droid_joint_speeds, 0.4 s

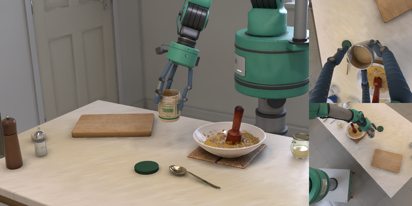R joints -48 20 36 87 -33 19 -102, 600 556 171, 37 14 -92, 3 -99 -14, 81. Torso joints 152. Camera 903 2176 726, -15 -94 -32, -98 17 -4

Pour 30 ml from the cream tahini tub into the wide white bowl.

[-0.29, 0.01, 0.00, -0.05, -0.38, 0.44, 0.02, 0.44, 0.000]
